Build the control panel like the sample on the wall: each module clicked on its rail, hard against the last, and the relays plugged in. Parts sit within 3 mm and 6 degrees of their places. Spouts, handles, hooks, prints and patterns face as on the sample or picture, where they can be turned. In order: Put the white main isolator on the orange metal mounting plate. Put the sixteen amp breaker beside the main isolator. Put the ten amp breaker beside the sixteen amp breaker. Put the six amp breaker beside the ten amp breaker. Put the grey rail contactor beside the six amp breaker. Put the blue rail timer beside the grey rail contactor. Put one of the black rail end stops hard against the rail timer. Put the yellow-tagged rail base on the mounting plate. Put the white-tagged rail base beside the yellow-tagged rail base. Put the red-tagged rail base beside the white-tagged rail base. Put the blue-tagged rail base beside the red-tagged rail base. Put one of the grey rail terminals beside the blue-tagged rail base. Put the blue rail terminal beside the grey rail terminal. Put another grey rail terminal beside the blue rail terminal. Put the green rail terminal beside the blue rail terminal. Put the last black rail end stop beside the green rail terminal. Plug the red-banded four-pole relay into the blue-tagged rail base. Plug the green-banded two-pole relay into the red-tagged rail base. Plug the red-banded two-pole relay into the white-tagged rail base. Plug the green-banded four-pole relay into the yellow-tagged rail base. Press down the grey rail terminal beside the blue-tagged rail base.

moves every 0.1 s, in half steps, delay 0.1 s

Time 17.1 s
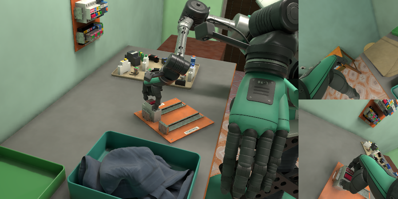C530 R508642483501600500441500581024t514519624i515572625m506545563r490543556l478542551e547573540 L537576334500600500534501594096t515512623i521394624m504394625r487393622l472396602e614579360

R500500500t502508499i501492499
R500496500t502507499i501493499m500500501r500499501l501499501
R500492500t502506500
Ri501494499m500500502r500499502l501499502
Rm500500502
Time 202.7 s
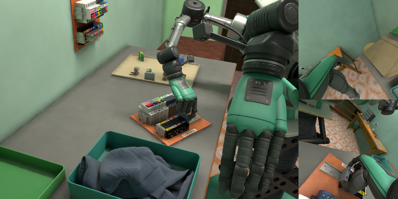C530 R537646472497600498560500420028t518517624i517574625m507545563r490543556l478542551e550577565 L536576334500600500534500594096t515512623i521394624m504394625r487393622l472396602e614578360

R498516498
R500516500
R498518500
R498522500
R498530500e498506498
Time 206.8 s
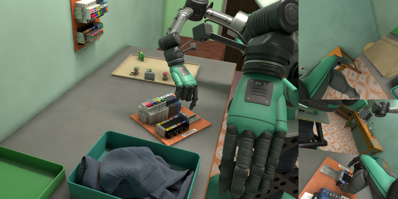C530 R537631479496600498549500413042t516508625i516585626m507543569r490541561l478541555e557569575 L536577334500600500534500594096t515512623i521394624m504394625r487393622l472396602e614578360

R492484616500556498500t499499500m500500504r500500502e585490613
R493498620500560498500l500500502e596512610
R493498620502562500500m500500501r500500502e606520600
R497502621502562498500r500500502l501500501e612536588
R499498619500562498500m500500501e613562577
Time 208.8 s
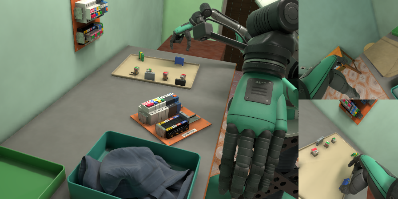C530 R547631609500600498404501529043t515507625i515586626m507543574r490540566l478540559e648616603 L536576334500600500534501594096t515512623i521394624m504394625r487393622l472396602e614578360

R511560544502524498500e523506485
R503558519502510498500e518504489
R501542506e511506492
R500520502502500500500
R500506500
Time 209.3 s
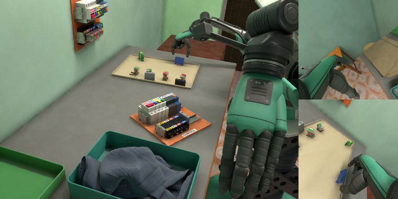C530 R549643615501600499408501540043t515507625i515586626m507543574r490540566l478540559e652618600 L536577334500600500534500594096t515512623i521394624m504394625r487393622l472396602e614578360

hold
hold
hold
R500518500t500503500i500497500
R500536500500502502500
R500540500i500497500
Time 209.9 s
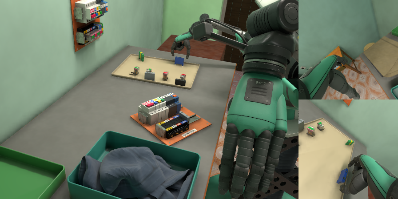C530 R549647615500600499408500540040t515509625i515584626m507543574r490540566l478540559e653618599 L536576334500600500534500594096t515512623i521394624m504394625r487393622l472396602e614578360

R500532500t500502500i500496500
R500520500t500502500
Rt500502500i500496500
Rt500503500i500495500
Ri500494500
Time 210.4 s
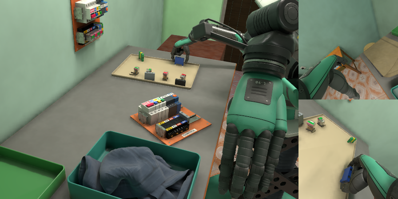C530 R549652615500600499409500541035t514511625i515579626m507543574r490540566l478540559e654618599 L536576334500600500534501594096t515512623i521394624m504394625r487393622l472396602e614578360

Rt500503500i500494500
Rt500503500i500493500
R500496500t500504500i500493500
R500484500t501506499i501492498
R499466496t502519497i503482495m500500497r500500497l501500498
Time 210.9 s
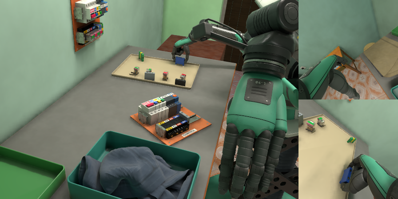C530 R549650615500600499409500541030t514513625i515573626m507543574r490540566l478540559e654618599 L536576334500600500534501594096t515512623i521394624m504394625r487393622l472396602e614578360

R492442487t503531493i504472490
R486424475500502498500t503533492i504471490m500500497l501500497
R473418455500504498500t503534491i505469489m500500497r500500497e450478535
R458420433500506500500m500500497l500500498e429470541
R449434413500508500500m500500497r500500497l500500498e416460543
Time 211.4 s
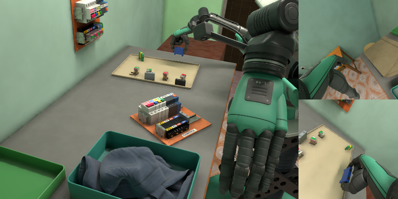C530 R543631605500600500410500543027t514515624i522572626m507544570r491540562l479540556e643612607 L536576334500600499534501594096t515512623i521394624m504394625r487393622l472396602e614578360

R445452400500510500500m500500497r500500497l500501498e408448542
R446470392500510500500t508532492i496468488m500500497l500501498e397438534
R449486387498510500500t510532492m500500497r500501497l500501498e393434526
R452492383498510502500
R458498380500512502500t513532492i490468487m500501497l500501498
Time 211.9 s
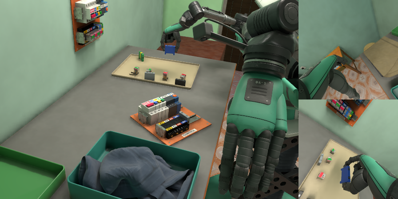C530 R528624576500600500414501551025t511516624i532569625m507544565r491541558l479541553e615595614 L536577334500600499534501594096t515512623i521394624m504394625r487393622l472396602e614579360

R464498379500512500500t514533491i489467486r499501499
R471498378498512500500t515532491i493467486r499501499e374416462
R477498377498512502500t506533491i504471490e379418446
R485498376500512502500t498533492i505472491r500501499e382428429
R493500375500512500500t493533492e388440415
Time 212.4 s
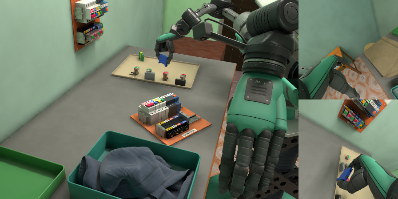C530 R521623543500600500421500561028t527515624i514570625m507545563r490542557l478542551e582573602 L536576334500600499534501594096t515512623i521394624m504394625r487393622l472396602e614578360

R500498374498512500500e398448401
R512498374498512500500t494532492i505470490r500501499e411458397
R522500376500512500500e422464389
R530500377500512500500e446442380
R537502382498512500500e466436369
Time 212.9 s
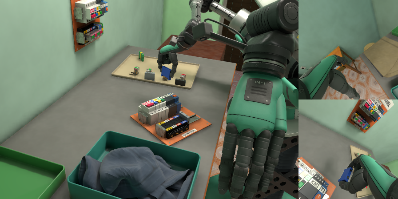C530 R525623509501600501429500570028t521515624i514572625m507545563r490543556l478542551e559560573 L536576334500600499534501594096t515512623i521394624m504394625r487393622l472396602e614578360

R546508386498512500500t497532492i505469489e482442372
R552518391500512500500e485464374
R556540402500510500500e482498382
R554558415498508500500e482522396
R540570439498506500500
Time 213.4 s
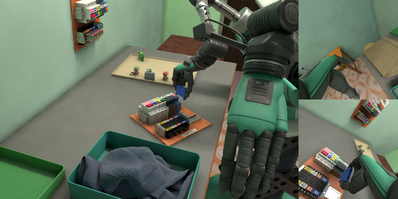C530 R538632481500600501437500577028t517515625i514572625m507545563r490543556l478542551e554554540 L536577334500600500534501594096t515512623i521394624m504394625r487393622l472396602e614578360

R526572464498504500500
R515560482t499533492i506468489
R507542493
R502522498
hold
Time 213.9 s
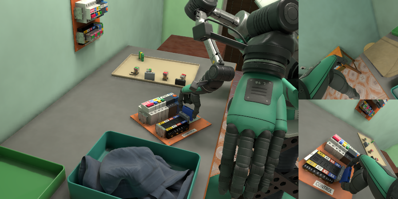C530 R542645476500600500438500579028t512515624i521572626m507545563r490543556l478542551e552561531 L536576334500600500534501594096t515512623i521394624m504394625r487393622l472396602e614578360

Rt506532492i499468488
R500498502
Rt509532492
hold
hold
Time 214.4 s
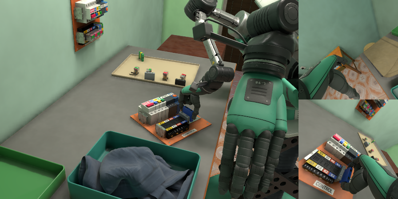C530 R542645476500600500438500579028t516515625i514571625m507545563r490543556l478542551e551561531 L536576334500600500534500594096t515512623i521394624m504394625r487393622l472396602e614578360

R496502497502504500500
R493506493502510502500t501533491i505469489
R491508493502510502500
R493508495502506500500
R494510497
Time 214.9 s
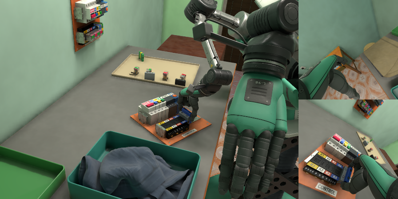C530 R540647475500600502443498582028t514515624i514572625m507545563r490543556l478542551e551563528 L536577334500600500534501594096t515512623i521394624m504394625r487393622l472396602e614578360

R496514497
R496516497
R498518498e494520499
R498518498e492524499
R498522500e492526501
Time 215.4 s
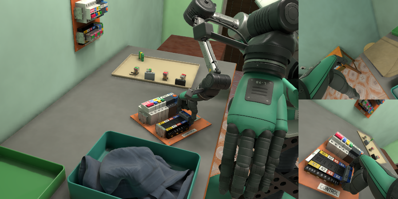C530 R540650474500600502443498582028t512515624i514572625m507545563r490543556l478542551e550567527 L536576334500600500534501594096t515512623i521394624m504394625r487393622l472396602e614578360

R498528500e492526499
R500534500e495520495
R498532500
hold
hold
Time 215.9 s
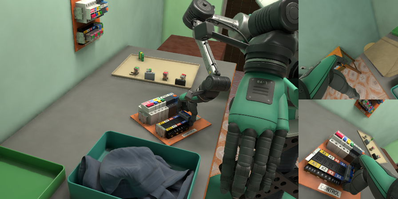C530 R540652474499600502443498582028t512515624i514571625m507545563r490543556l478542551e549569527 L537576334500600499534501594096t515512623i521394624m504394625r487393622l472396602e614578360

hold
R498528498
R498532498
R500534498
hold
R498534498
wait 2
R500528500t504525496i504476493
R502520500t504520497i503481495
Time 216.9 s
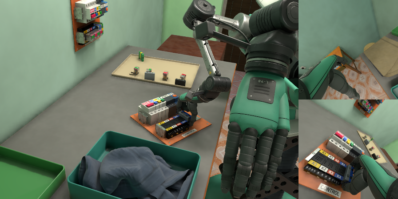C530 R540652474498600502444497582029t512515624i514571625m507545563r490543556l478542551e549569527 L537576334500600499534501594096t515512623i521394624m504394625r487393622l472396602e614578360

R502514500t504516499i503485497
R502508500t503513499i502487498
R502502500t503511499i502489498
R502500500t502509499i501491498
R502498500t502508500i501491499
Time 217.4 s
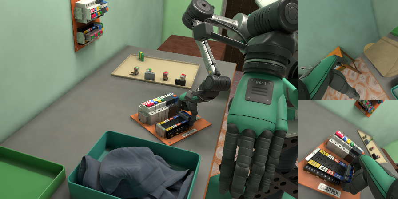C530 R540652475499600502443498582030t513514624i515572625m507545563r490543556l478542551e549569528 L536576334500600500534501594096t515512623i521394624m504394625r487393622l472396602e614578360

R502496500t502507500i501492499m500500501r500500501
R502494500i501493499m500500502r500500502l500499501
R500494500r500499502l501499502
Rt500506499m500500502r500499502
Rm500499502
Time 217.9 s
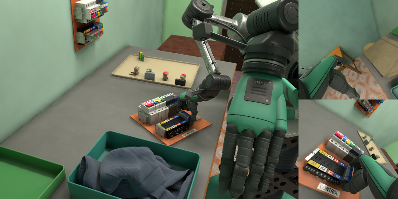C530 R540651475500600502443498582030t514513624i515573626m507544566r490542558l479541553e549568528 L536576334500600500534501594096t515512623i521394624m504394625r487393622l472396602e614578360

Rr500500501l500500501
Ri500494499m500500502r500500501
Rt501505500i500495499m500500501
R502496500t500502500i500498500m500500499
R502492500t500499500i500501500m500500499r500500499l500500499
R502482500t500499500i500501500
R502468500t500498500i500502500
R500444500t500497500i500502500
